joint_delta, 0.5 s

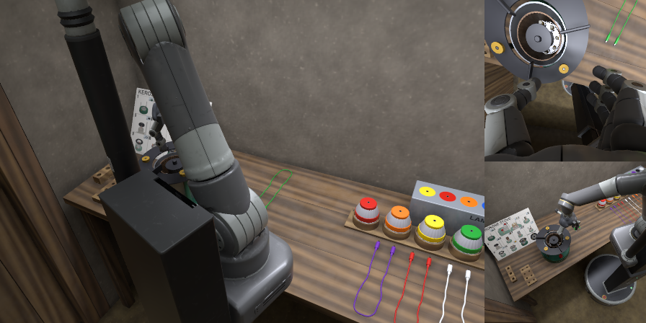R joints -95 19 -31 108 -8 66 104, 239 461 1110, 1 -1 -100, 48 -88 2, 93, tips 0 -59 176, 30 58 178, 0 58 178, -30 58 178. Torso joints 835. Base. Camera -282 -444 1764, 53 61 -58, 71 -70 -8

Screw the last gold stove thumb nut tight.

R495470497467453575492507t500496500i500503500m500503500r500503500 B500500500
